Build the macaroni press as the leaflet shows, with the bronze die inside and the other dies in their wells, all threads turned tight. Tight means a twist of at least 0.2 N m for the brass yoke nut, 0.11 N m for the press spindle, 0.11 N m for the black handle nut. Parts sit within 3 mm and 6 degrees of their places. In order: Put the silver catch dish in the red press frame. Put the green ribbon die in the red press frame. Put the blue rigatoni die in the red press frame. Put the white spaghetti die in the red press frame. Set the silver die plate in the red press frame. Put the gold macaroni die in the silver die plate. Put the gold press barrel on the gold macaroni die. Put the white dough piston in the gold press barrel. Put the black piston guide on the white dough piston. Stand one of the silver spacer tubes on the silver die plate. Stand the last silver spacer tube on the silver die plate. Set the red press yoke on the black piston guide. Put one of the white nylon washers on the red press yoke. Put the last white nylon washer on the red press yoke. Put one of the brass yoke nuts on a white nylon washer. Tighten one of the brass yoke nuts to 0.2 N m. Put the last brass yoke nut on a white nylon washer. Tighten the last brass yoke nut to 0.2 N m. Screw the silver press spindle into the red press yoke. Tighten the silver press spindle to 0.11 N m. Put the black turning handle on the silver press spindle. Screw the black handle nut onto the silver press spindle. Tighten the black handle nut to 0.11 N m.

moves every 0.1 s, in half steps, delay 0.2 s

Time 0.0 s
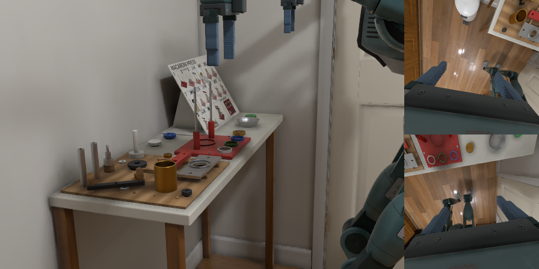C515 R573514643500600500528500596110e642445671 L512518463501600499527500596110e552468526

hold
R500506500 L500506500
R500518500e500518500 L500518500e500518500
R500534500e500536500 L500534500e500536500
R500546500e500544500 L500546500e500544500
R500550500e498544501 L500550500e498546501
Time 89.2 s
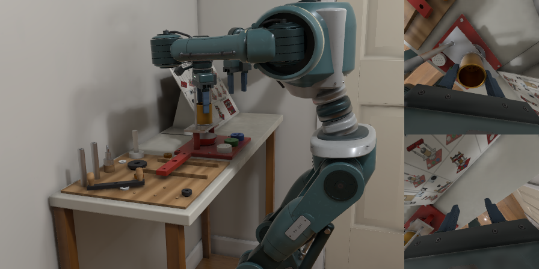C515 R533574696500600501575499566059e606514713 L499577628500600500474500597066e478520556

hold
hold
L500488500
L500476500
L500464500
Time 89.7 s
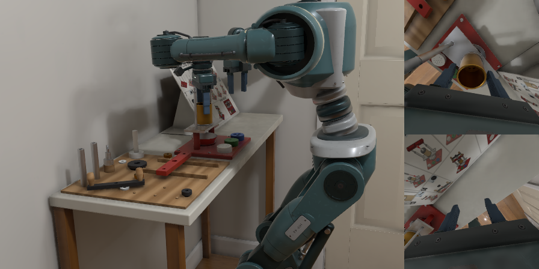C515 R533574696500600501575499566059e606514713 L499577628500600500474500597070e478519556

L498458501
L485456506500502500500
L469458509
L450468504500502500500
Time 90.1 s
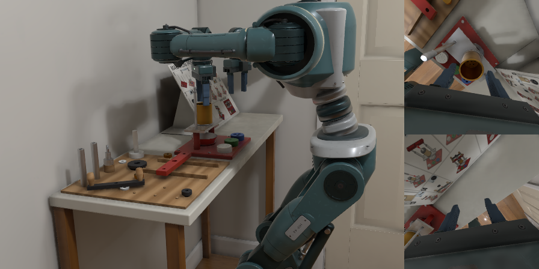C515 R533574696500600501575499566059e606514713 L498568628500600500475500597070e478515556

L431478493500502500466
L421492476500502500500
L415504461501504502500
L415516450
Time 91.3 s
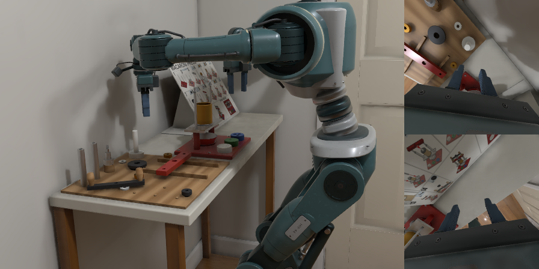C515 R533574696500600501575499566059e606514713 L451576602500600499482501598036e473519531

L482520487498502501500
L492510496
L498504501
hold
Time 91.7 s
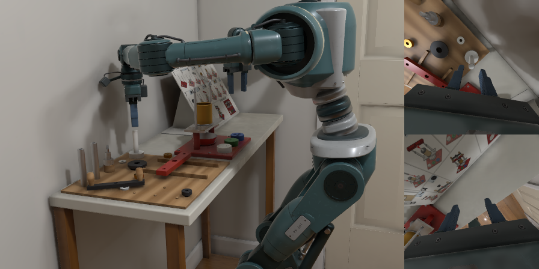C515 R533574696500600501575499566059e606514713 L445581598499600499483501599036e474521529

L500500500
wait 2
L500508500
L499518498
L499534498
L500544500
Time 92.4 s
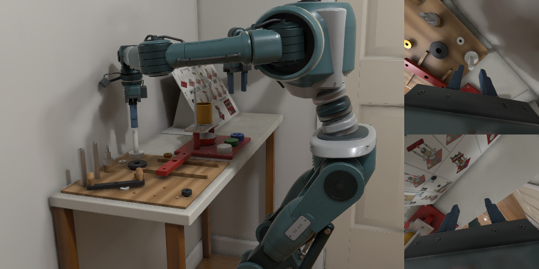C515 R533574696500600501575499566059e606514713 L445582598499600499483501599036e474522529

L500538500501500502500
L500524500501500502464
L500512500
L500506500
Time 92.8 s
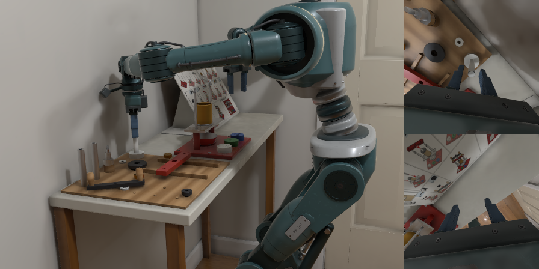C515 R533574696500600501575499566059e606514713 L445590598499600499483501599036e474526529

hold
L500500500
hold
hold
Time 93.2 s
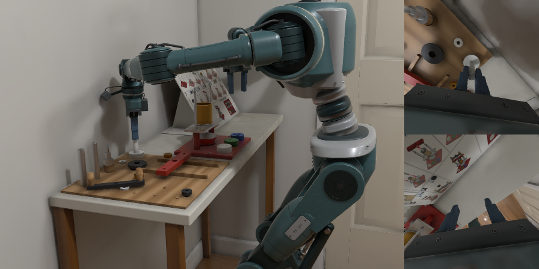C515 R533574696500600501575499566059e606514713 L445591598498600499483501599015e474526529

L500490500
L503480501
L511466507
L525456514
L543442523
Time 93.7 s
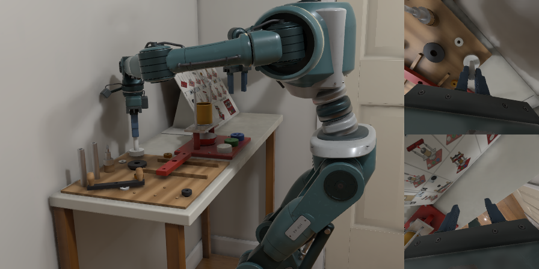C515 R533574696500600501575499566059e606514713 L446587598498600499483501599015e474524529

L554430531500502500500
L563426537
L567428537499502498500
L571432538
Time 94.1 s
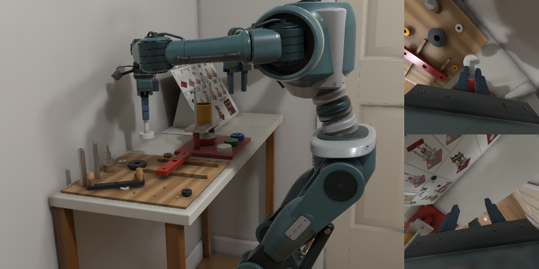C515 R533574696500600501575499566059e606514713 L457573605498600499484500599015e473518532

L574436539
L575444541500502500500
L580448543
L585456545500502500500
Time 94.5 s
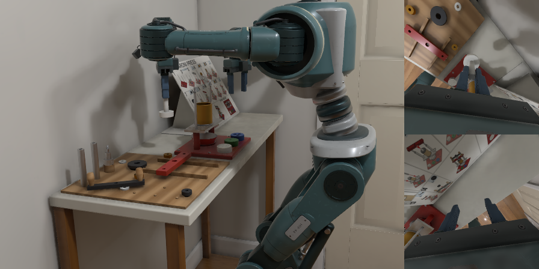C515 R533574696500600501575499566059e606514713 L471560612498600499484500599015e474512537

L585466545
L581480545
L571494538501502497500
L548506525
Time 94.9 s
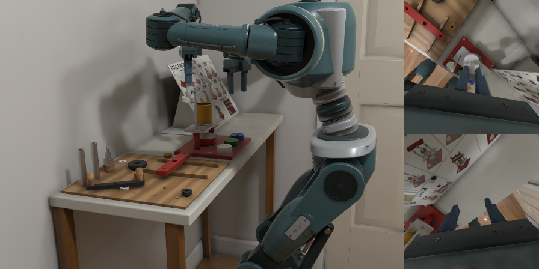C515 R533574696500600501575499566059e606514713 L492551624498600499485501599015e477506552

L526512514
L508510505500500500500
L503504503
hold
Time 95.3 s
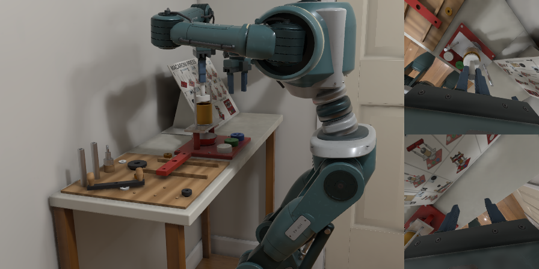C515 R533574696500600501575499566059e606514713 L499553628498600500486500599015e479507556

hold
hold
L498508501
L500516500
L500520500
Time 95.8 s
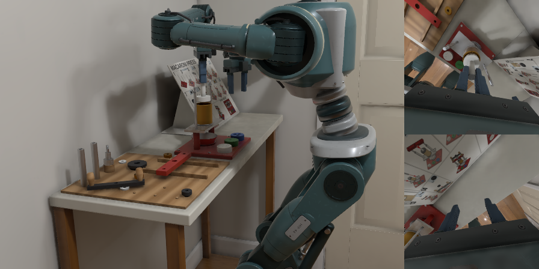C515 R533574696500600501575499566059e606514713 L499553628498600500486500599015e479507556

L500518500
hold
L500502500
hold
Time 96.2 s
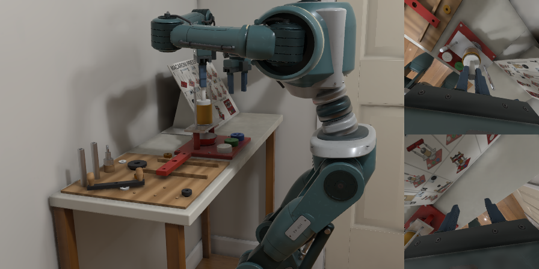C515 R533574696500600501575499566059e606514713 L499557628499600500487500599015e479509556

hold
L500512500
L500526500
L499544498
L499554498
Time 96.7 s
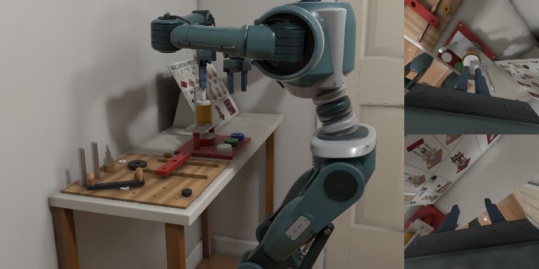C515 R533574696500600501575499566059e606514713 L499559628498600500487500599015e478510556

L500546500
L500532500
L500516500
hold
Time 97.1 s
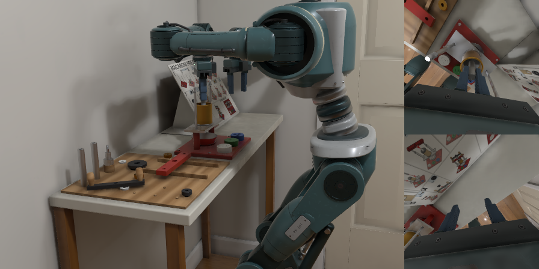C515 R533574696500600501575499566059e606514713 L499569628498600500487500599015e478516556

hold
L500502500500500500513
hold
hold
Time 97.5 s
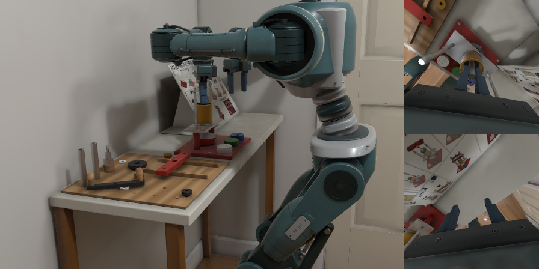C515 R533574696500600501575499566059e606514713 L499570628498600500487500599015e478516556

hold
hold
hold
L500486500
L500472500
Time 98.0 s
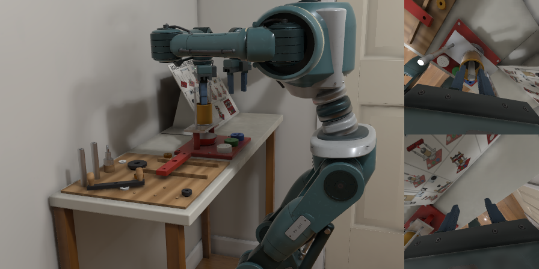C515 R533574696500600501575499566059e606514713 L499570628498600500487500599028e478516556

L500464500
L496462500
L477468500500502500500
L454482496500506500500
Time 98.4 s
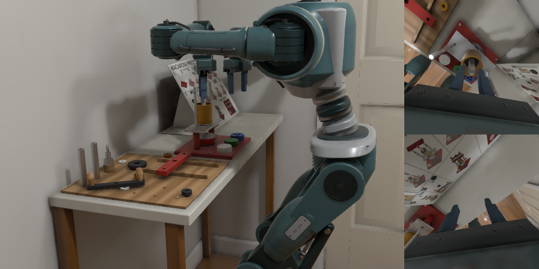C515 R533574696500600501575499566059e606514713 L499563628498600500487500599028e478512556

L430496483500508500500
L414508468500508500540
L414522451500508500540
L422532439500510500540
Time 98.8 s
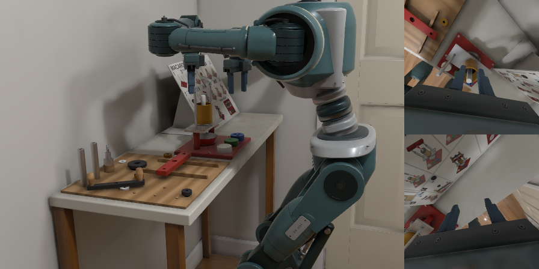C515 R533574696500600501575499566059e606514713 L484561624499600500492500600028e476512550

L433540429500510500540
L441544422500508500500
L449546419500508500500
L453548419500510500500
